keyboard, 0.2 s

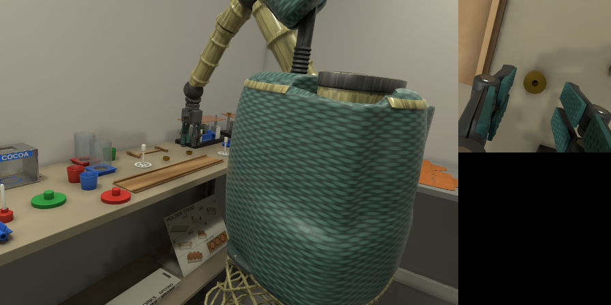R -145 339 1365, 0 100 0, -86 0 50, 50. Base. Camera 404, 3 26 96, 99 -10 0

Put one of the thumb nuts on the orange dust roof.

> a1 f18 s1 x8
